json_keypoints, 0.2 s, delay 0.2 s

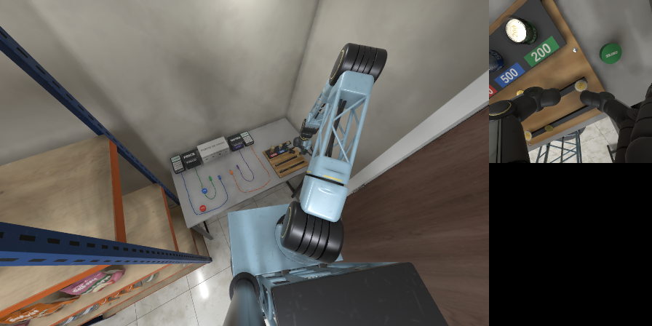R 628 -282 852, 2 -1 -100, -31 -95 0, 27, tips 0 -26 158, 30 123 158, 0 24 160, -30 124 157. Base. Camera 8 193 1827, 52 -7 -85, -14 -99 0
{"arm": {"points": [625.7, -281.4, 971.9, 635.1, -259.5, 851.9, 620.4, -304.6, 851.9], "thumb": [0.0, -26.5, 157.8], "index": [30.3, 123.2, 158.4], "middle": [0.0, 24.2, 160.1], "ring": [-30.3, 124.2, 157.4]}, "base": [0.0, 0.0, 0.000]}

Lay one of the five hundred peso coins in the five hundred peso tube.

{"arm": {"points": [621.2, -300.7, 946.5, 628.4, -278.3, 826.6, 613.9, -323.2, 826.5], "thumb": [0.0, -26.0, 157.7], "index": [30.3, 125.8, 156.1], "middle": [0.0, 24.2, 159.7], "ring": [-30.3, 124.4, 157.2]}, "base": [0.1, 0.0, 0.000]}
